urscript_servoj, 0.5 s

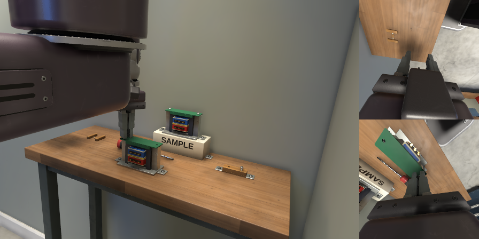R joints -30 42 33 87 -1 19 -28, 395 7 92, 0 -1 -100, -86 51 0, 8. L joints 4 23 39 103 -1 15 -93, 381 213 148, -1 0 -100, -100 0 1, 43. Torso joints 851. Base. Camera -141 -394 323, 88 39 -27, 42 -90 7
servoj([-0.5317, 0.7279, 0.5738, 1.5141, -0.0171, 0.3288, -0.4920]) # right
rq_move(235) # right
servoj([0.0704, 0.3996, 0.6792, 1.8015, -0.0215, 0.2649, -1.6237]) # left
rq_move(139) # left
set_torso([0.851])
set_base([0.000, 0.000, 0.0000])

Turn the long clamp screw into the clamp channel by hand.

servoj([-0.5297, 0.7263, 0.5793, 1.5055, -0.0019, 0.3374, 0.6706]) # right
rq_move(254) # right
